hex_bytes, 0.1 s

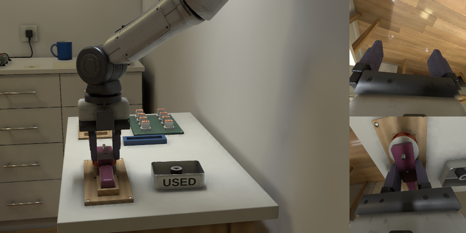R -135 295 901, 0 100 0, 98 0 20, 31. L -495 132 907, 0 100 0, -94 0 -33, 94. Camera 344, 0 24 97, 100 -1 0

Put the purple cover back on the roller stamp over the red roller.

8008008008008008008E3800800800800800800000
